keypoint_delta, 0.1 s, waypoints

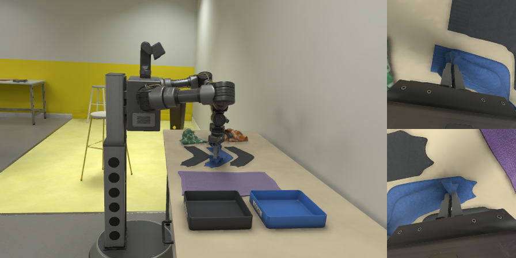R 147 517 1647, 0 100 0, -46 0 -89, 4. L 171 516 1923, 3 100 1, 44 0 -90, 5. Base. Camera 1385, 1 22 98, 100 -5 0

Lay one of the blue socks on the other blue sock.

R487515498501500505497500497 L489516499496499495492499503
